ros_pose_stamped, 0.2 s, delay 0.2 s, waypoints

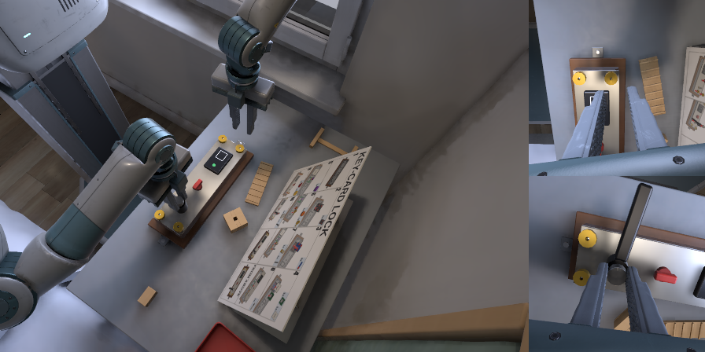R 392 -89 102, 0 0 -100, -6 100 0, 24. L 433 145 176, 0 0 -100, 99 14 0, 28. Base. Camera 704 -260 852, -20 41 -89, 85 52 5
right_pose: {position: {x: 0.3915, y: -0.0890, z: 0.1021}, orientation: {x: -0.031, y: 1.000, z: -0.001, w: 0.002}}
right_gripper: {position: 0.0239}
left_pose: {position: {x: 0.4326, y: 0.1446, z: 0.1765}, orientation: {x: 0.654, y: 0.756, z: -0.001, w: 0.000}}
left_gripper: {position: 0.0285}
base: {forward: 0.0000, left: 0.0000, turn_left: 0.000}

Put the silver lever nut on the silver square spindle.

right_pose: {position: {x: 0.3904, y: -0.0881, z: 0.0993}, orientation: {x: 0.478, y: 0.878, z: -0.001, w: -0.001}}
right_gripper: {position: 0.0140}
left_pose: {position: {x: 0.4327, y: 0.1445, z: 0.1763}, orientation: {x: 0.652, y: 0.759, z: -0.001, w: 0.000}}
